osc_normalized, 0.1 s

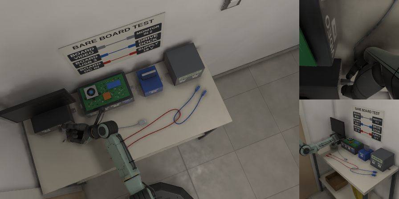R 675 306 49, 45 89 -5, -27 9 -96, 8, tips 20 37 149, 21 75 150, 8 52 89, -13 48 79. Camera 354 -27 1418, 25 -7 -97, -28 -96 0

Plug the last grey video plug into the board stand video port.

[-0.003, -0.007, -0.001, 0.000, 0.000, 0.000, 0.87, 0.000, 0.000, 0.000, 0.000, 0.000, 0.000, 0.000, 0.000, 0.000, 0.000, 0.000, 0.000]
